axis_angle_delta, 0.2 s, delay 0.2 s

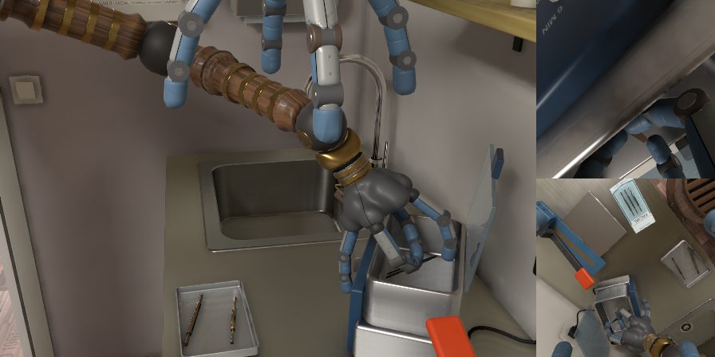R 596 -323 510, 0 0 -100, 0 100 0, 195, tips 0 -110 179, 109 0 179, 0 109 179, -109 0 179. L 871 -89 130, 54 -31 -79, 50 87 0, 1, tips 0 10 163, 138 0 162, 1 -11 163, -48 0 181. Camera 473 -830 649, 17 89 -41, 98 -19 0

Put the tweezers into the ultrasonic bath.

right position: 0.0 0.0 0.0; rotation: 0.02 -0.98 0.20 0.1
left position: -0.1 0.0 -0.7; gripper: 0.0; thumb: 0.0 -1.4 -1.2; index: 0.1 0.0 -0.1; middle: -0.1 2.1 -1.8; ring: 0.0 0.0 0.0
